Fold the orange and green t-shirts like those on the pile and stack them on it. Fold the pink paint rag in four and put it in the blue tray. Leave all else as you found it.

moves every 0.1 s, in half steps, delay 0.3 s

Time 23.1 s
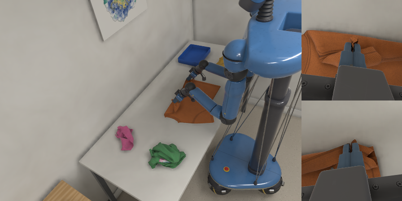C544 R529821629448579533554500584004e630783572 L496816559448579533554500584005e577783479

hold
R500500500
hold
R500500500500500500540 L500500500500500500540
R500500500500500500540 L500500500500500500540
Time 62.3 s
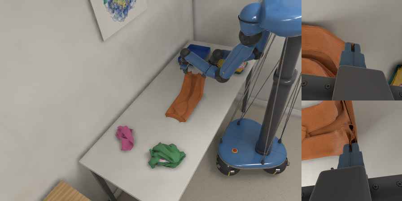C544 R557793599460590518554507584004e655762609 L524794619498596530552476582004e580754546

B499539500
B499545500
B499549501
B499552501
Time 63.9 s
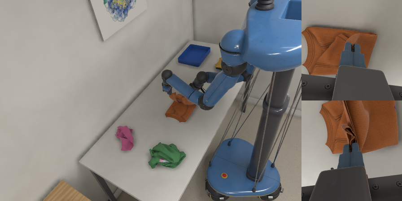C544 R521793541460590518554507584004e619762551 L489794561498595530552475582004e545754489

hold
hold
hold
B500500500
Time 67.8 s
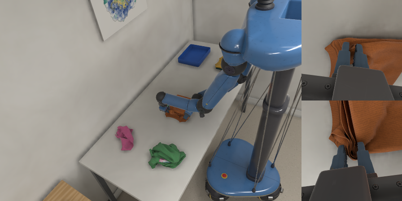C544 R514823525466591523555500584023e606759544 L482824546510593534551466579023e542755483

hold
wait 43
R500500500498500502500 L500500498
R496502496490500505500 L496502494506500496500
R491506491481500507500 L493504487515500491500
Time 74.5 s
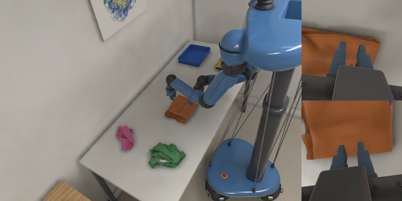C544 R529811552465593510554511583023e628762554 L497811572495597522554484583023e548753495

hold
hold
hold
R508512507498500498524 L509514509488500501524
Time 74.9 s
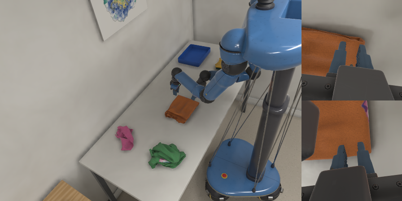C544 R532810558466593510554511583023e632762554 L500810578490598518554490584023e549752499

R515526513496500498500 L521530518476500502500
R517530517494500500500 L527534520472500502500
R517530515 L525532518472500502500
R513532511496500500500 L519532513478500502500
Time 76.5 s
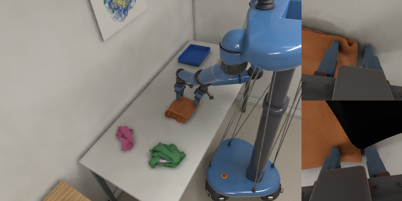C544 R537828562466594506554514583047e635762554 L507828582488599491554514583047e544734523

R495504492500500500460 L495506490500500500460
R495504492 L493506487
R493504489 L493506487
R495504492500500498490 L495506492502500498490
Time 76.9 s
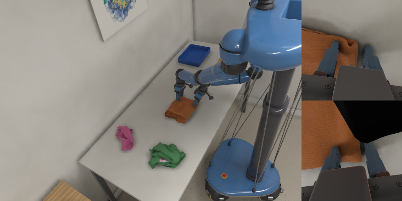C544 R536828561467594506554514583047e635762554 L507828582488599491554514583047e544735522

R498506498500500498490 L498508496502500498490
R502508502500500498495 L500508498500500500490
L500508498500500500490
L500508498500500500490
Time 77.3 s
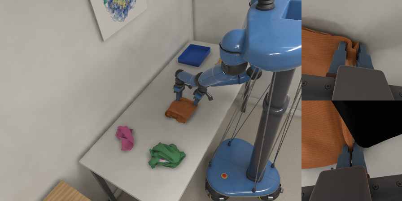C544 R535827559466594506554514583008e634762554 L505828580488599492554513583024e544737520

L500508496500500498494
L500508496500500498493
R502506500 L500508496500500500493
L500508496500500500493
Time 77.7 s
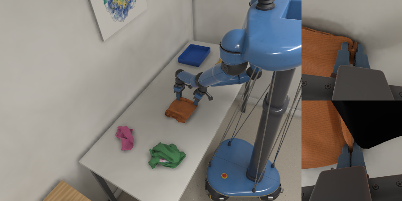C544 R535827559466594506554514583006e634762554 L505828580488599491554514583014e544737520

hold
hold
hold
hold
R502502500 L500504498e500494502
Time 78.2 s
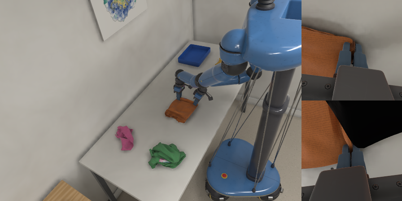C544 R535827559466594506554514583006e634762554 L505828580488599491554514583009e544737519

R502490500e500484500 L500492498e500480502
R500472500e500468500 L500474498e500468500
R500456500e500458500 L500456500e502464496
R500448500e500458500 L502446500e505466492
R502450498e502458500 L502450498e502464494
R502458498e500458500 L502458498e500458500
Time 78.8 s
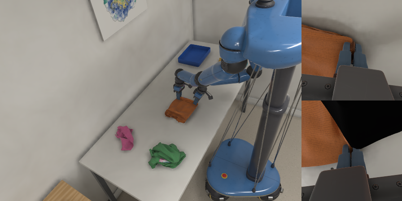C544 R535823559467594506554514583006e634756554 L505824580488599491554514583009e544731519

R500466500e500458500 L500466500e498452506
R500478502e498466500 L500478502e495454510
hold
R500500500
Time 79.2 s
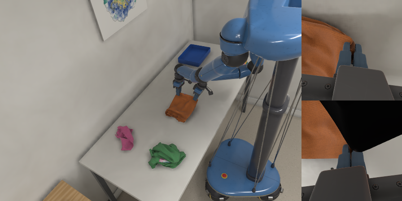C544 R535813559467594506554514583006e634747554 L505813579488599492554514583009e544722519

hold
hold
hold
R498476496506498498500 L496476494504498498500
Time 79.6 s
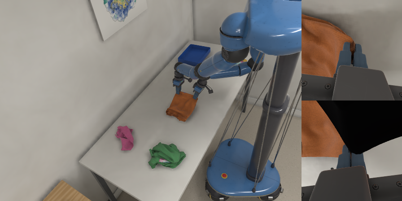C544 R535811559467594506554514583006e634744554 L505812580488599491554514583009e544719520

R498452496510494499500 L491452487508496497500
R496442494512494497500 L489438483510494495500
R497438492514494497500 L489432483513494493500
R496432494514492499500 L489428483512492495500
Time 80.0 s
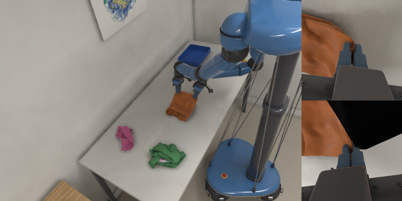C544 R535806559467594509552510584006e634744554 L504807579489599494553510584009e546725514

R500430500514490503500 L491428485512490501500
R502428506512488507500 L495426492510488505500
R505426510511486511500 L496424496507486509500
R507428513511484513500 L498426496507484511500
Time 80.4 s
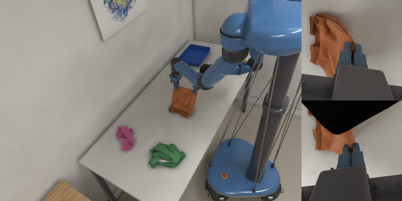C544 R534791558467593517547501588006e633745555 L502791575492600503548501588009e547731504

R507430513509484515500 L500428494507484511500
R509438517507482511500 L499438492508480507500
R508454521508476507500 L499454492508476503500
R506466523510472505500 L499466490506472502500
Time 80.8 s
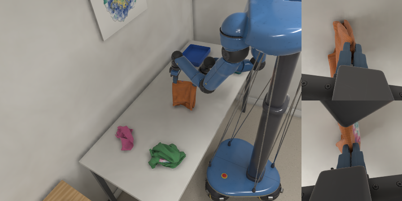C544 R535775561456588519537499593006e638744555 L502775574484598508537498593009e550734501

R506470525510470503500 L499470490506472502500
R506470525508472503500 L501472490506472500500
R506472523508472501500 L503474488508472501500
R504480522510472499500 L505480486508472499500
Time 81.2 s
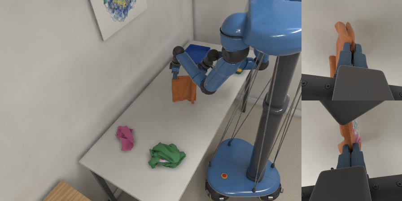C544 R537766565449585515518494598006e642744554 L502766572481598510518494598008e551734500

R502488522510472499500 L505488486508472497500
R498492520510472497500 L505494486510472497500
R498494520510472497500 L505496486510474497500
R498496522510472497500 L505496486510474497500
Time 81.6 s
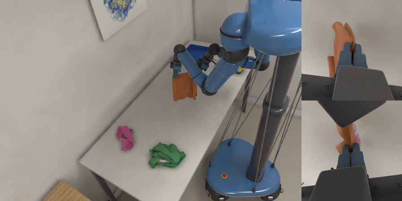C544 R538762571447584509496487599006e642744552 L503762569479597512496487599008e551735498

R498496522510472497500 L507494486510472497500
R500494522510472495500 L507494486508472495500
R500494522510474495500 L507494486508472495500
R498496520510474497500 L507496486510472497500
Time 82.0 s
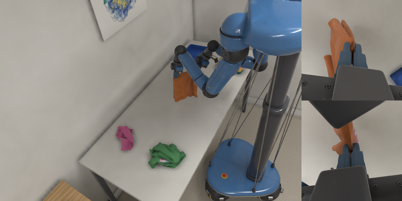C544 R538761575448585504475480595006e638744552 L504761566479597515476480595008e553737494

R495498518512472497500 L509498489510474497500
R493498517512472495500 L513498489510474495500
R493498517513474493500 L515498489513474493500
R491498517512474495500 L515500491513474493500
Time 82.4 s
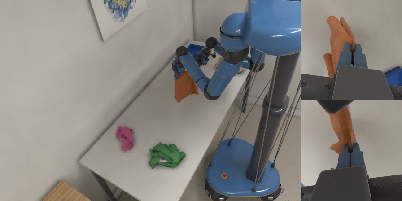C544 R537760580450586501455474586006e633745553 L506760563479596518456474586008e555739491

R491500517512474495500 L515500491512474495500
R491500517512474495500 L517500491512474495500
R491498517512474495500 L515498491513474493500
R491498517512474495500 L515498489513474493500
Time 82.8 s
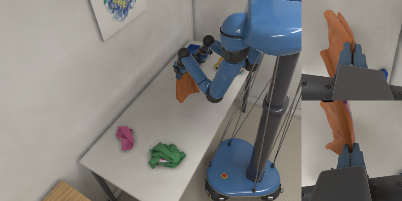C544 R535760584454589499438469572006e627745555 L509760561479595523438469572008e558741486

R491500517511474493500 L515498489512474495500
R493500514508480495500 L511500493508480497500
R498498506504490498500 L504500496504490498500
hold
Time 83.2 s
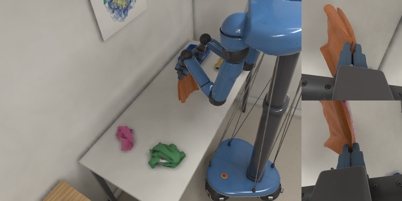C544 R533760588458591498424466555006e621744558 L512760559479594528424466555008e561742481

hold
hold
hold
hold
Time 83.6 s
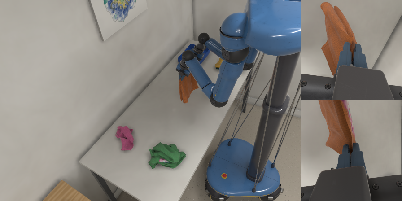C544 R532760589459591497421466551006e620744559 L513760558478593529421466551008e561742480

hold
hold
hold
hold
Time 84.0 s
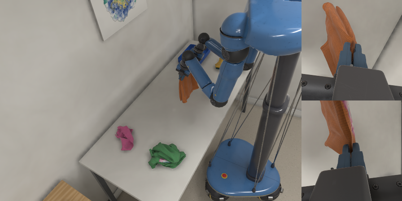C544 R532760589459591497421466551006e620744559 L513760558478593529421466551008e561742480

hold
hold
hold
hold
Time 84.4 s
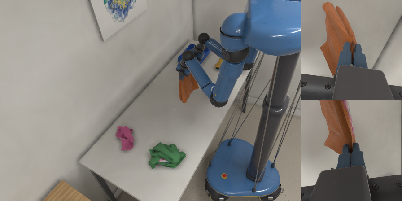C544 R533760589459591497421466551006e620744559 L513760558478593529421466551008e561742480

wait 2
B500498500
B499494500
B498488500
B498483500
L506498504500500500500 B497478500
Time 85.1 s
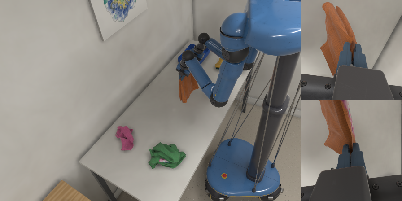C544 R533760589459591498421466551006e620744560 L513760559478593529421466551008e562742481

B496474499
B496470499
B496466500
B495462500
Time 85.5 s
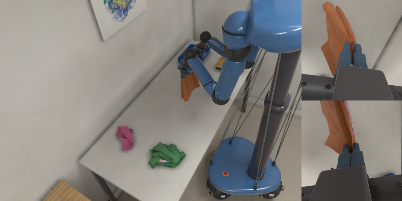C544 R538760595459591498421466551006e627744567 L518760565479593529421466551008e568742488

B494459500
B494456500
L502498502 B494453499
B493450499
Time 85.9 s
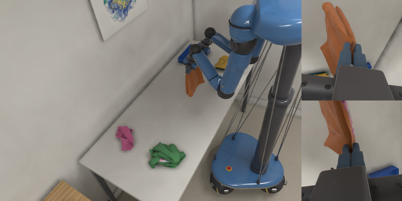C544 R548760607459591498421466552006e637744580 L529760577479593529421466551008e579742501

R502500502 B493448499
B493447500
B493446500
B492446500
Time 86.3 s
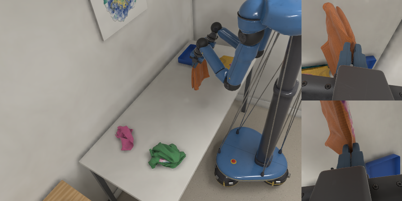C544 R563760624459591498422466552006e652744597 L543760594479593529421466552008e593742519

B492445499
B493445499
B493446499
B493447500
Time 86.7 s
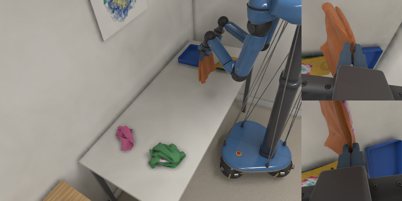C544 R578760643459591498422466552006e668744615 L558760613479593529421466552008e609742537

B493448500
B493451499
B494454499
B494456500
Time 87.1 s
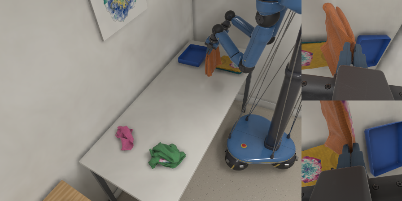C544 R594760662459591498422466552006e683744634 L574760632479593529422466552008e624742556

B494459500
B495462500
B496466499
B496470499
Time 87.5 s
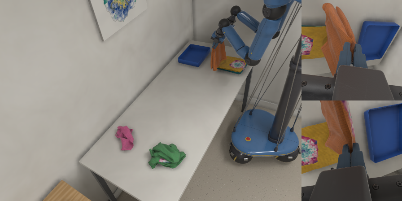C544 R608760678459591498422466552006e696744649 L588760648479593529422466552008e637742571

B496475500
B497480500
B498484500
B499489500
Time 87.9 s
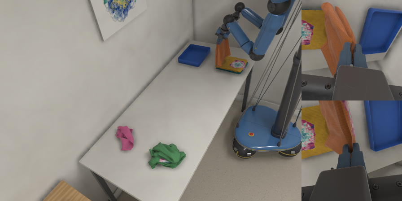C544 R618760690459591498422466552006e705744660 L598760660479593529422466552008e646742582

B499494500
hold
hold
hold
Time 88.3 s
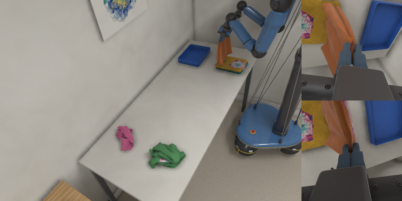C544 R622760694459591498422466552006e709744663 L602760664479593529422466552008e649742586

R479508512 L479508512
R458518531 L460518529500498500500
R449524538500498500500 L451524536
R449524538 L449524536
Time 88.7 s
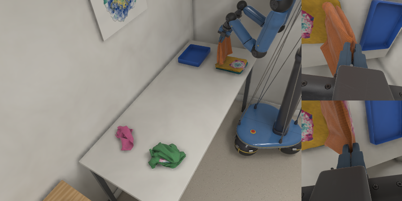C544 R621760694459591498422466552006e707744664 L601760664479593529422466552008e649742587

R449522534502498500500 L451522532502498500500
R451520532 L454520531
R454520531502498500500 L454520531502498500500
R453520533 L454520531
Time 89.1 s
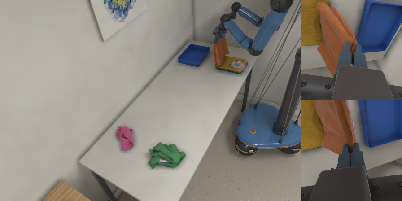C544 R610765703459591497421466551006e698742669 L590765672479593528421466551008e643739593

R451520534502498500500 L453520533
R453520533 L454518531500498500500
R472512520 L470510520
hold
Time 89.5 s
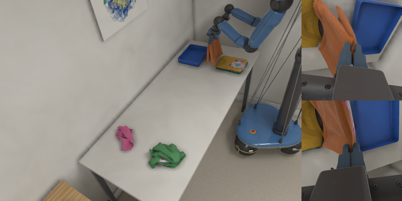C544 R599770710459591497421466550006e689738675 L580770679478593529421466550008e637736600

R502498498
R504496496
hold
hold
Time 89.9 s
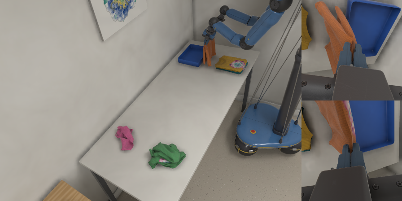C544 R594773714459591498420466550006e686737677 L574773683479593529420466550008e634734603

hold
hold
L500500500
hold
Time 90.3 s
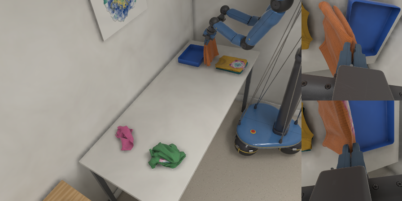C544 R594772713459591498420465550006e686737677 L575772682478593529420466550008e634734603

hold
hold
hold
hold
